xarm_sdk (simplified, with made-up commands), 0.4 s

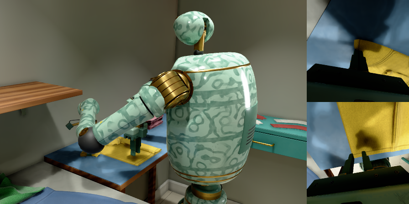R 294 104 54, 1 -1 -100, 0 -100 1, 24. L 502 166 14, 0 0 -100, 53 -85 0, 2. Base. Camera -347 1035 566, 50 -83 -25, -85 -52 4
right.set_servo_cartesian([294.1, 104.0, 53.9, 179.7, -0.6, 0.0])
right.set_gripper_position(185)
left.set_servo_cartesian([502.3, 165.9, 14.5, 179.8, -0.1, 32.3])
left.set_gripper_position(16)
base.move(0.0, 0.0, 0.0)

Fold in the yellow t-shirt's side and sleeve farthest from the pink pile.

right.set_servo_cartesian([278.6, 114.2, 30.6, 179.9, -0.4, 0.1])
left.set_servo_cartesian([502.1, 166.2, 11.9, 179.9, 0.0, 32.3])
left.set_gripper_position(0)
